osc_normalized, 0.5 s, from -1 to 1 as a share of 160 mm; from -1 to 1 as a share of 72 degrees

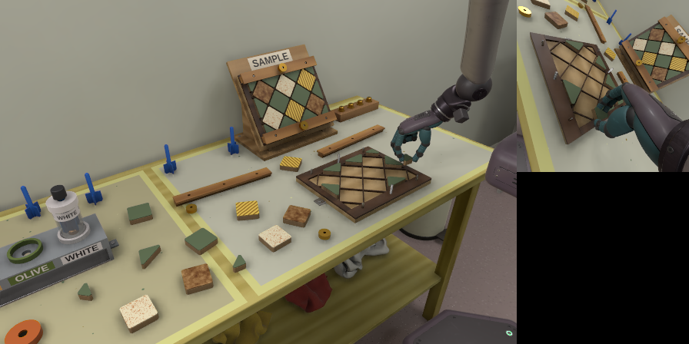R 388 74 61, 1 0 -100, 76 65 1, 18, tips 15 30 124, 23 63 125, 6 63 125, -10 42 56, -22 42 51. Base. Camera -203 880 610, 74 -41 -53, -51 -86 -4

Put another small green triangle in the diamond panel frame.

[-0.097, 0.027, -0.101, -0.001, 0.004, 0.051, 0.94, 0.000, 0.000, 0.000, 0.000, 0.000, 0.000, 0.000, 0.000, 0.000, 0.000, 0.000, 0.000, 0.000, 0.000, 0.000, 0.000, 0.000, 0.000]
